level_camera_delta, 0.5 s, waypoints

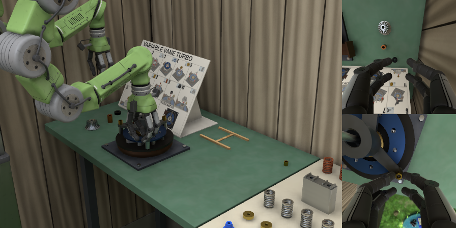R -109 672 1385, 0 100 0, 84 0 -54, 11, tips 19 -14 147, 18 14 147, -18 13 147, -18 -13 146. L -295 588 1792, 0 100 0, -64 0 77, 29, tips 19 23 147, 18 -22 147, -18 -23 146, -18 23 147. Base. Camera 773, -1 40 92, 100 3 0

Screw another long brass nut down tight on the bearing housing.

R493501510500577500489t500526485i500465479m500466480r500533480 L500500500500500500499i500500500m500500500r500500500 B500500500
